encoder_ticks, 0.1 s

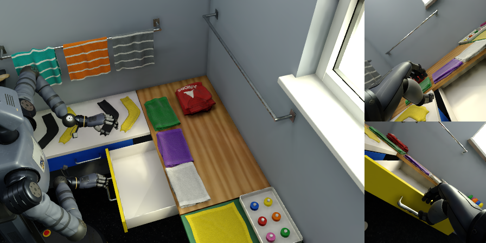R joints 22 6 -102 94 -46 -97 101, 330 80 774, 50 1 -86, 86 -1 50, 28, tips 15 25 124, 21 68 125, 4 68 125, -12 69 122, -27 71 110. L joints 40 83 -89 133 -47 -49 116, 445 275 952, 60 -11 -79, -78 14 -61, 50, tips 15 -14 124, 21 -79 125, 4 -79 125, -12 -80 122, -27 -82 109. Torso joints 750. Base. Camera 401 -1091 2397, 21 66 -73, 95 -31 -1
2297,2115,890,3115,1528,948,3192,28,15,25,124,21,68,125,4,68,125,-12,69,122,-27,71,110,2506,2993,1030,3561,1516,1492,3365,50,15,-14,124,21,-79,125,4,-79,125,-12,-80,122,-27,-82,109,750,0,0,2048

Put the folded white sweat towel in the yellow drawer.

2298,2117,891,3124,1527,944,3187,35,15,20,124,21,73,125,4,73,125,-12,74,122,-28,76,110,2508,2987,1032,3558,1523,1492,3359,53,15,-12,124,21,-81,125,4,-81,125,-12,-82,122,-27,-84,109,750,0,0,2048
